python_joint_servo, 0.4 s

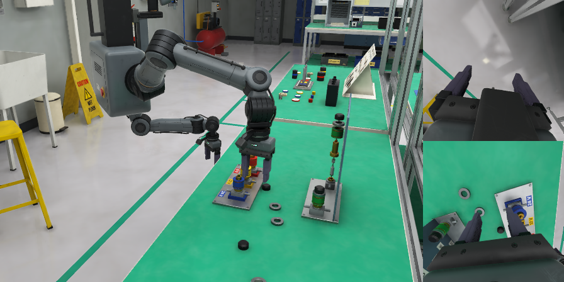R joints 18 126 -52 83 -64 37 34, 193 -759 918, 0 0 -100, -59 81 0, 55. L joints 12 -6 -24 82 -7 -95 31, 462 40 564, 0 0 -100, 0 -100 0, 94. Torso joints 253. Base. Camera -407 -1630 1468, 42 82 -39, 89 -46 0
right.servo_j([0.308, 2.195, -0.909, 1.453, -1.113, 0.650, 0.596])
right.gripper.move(0.055)
left.servo_j([0.203, -0.102, -0.416, 1.433, -0.117, -1.659, 0.544])
left.gripper.move(0.094)
torso.move(0.253)
base.move(0.000, 0.000, 0.000)

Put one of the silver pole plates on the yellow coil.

right.servo_j([-0.138, 2.019, -0.715, 0.983, -1.052, 0.830, 0.442])
left.servo_j([0.202, -0.102, -0.415, 1.434, -0.117, -1.661, 0.543])
